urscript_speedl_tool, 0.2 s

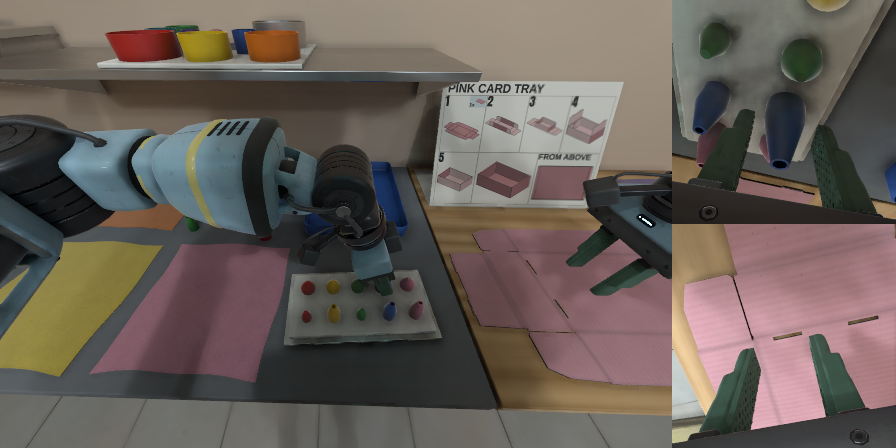R 375 281 185, -1 100 1, 2 -1 100, 38. L 82 342 221, 35 94 2, -6 0 100, 43. Base. Head 2 44. Camera 392, 0 70 72, 100 0 0

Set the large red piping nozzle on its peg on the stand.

speedl(in_tool([0.000, 0.000, 0.000, 0.00, 0.00, 0.00]), a=5) # right
rq_move(167) # right
speedl(in_tool([-0.038, 0.005, -0.122, 0.00, 0.00, 0.00]), a=5) # left
rq_move(154) # left
set_base([0.000, 0.000, 0.00])
set_head([0.00, 0.00])
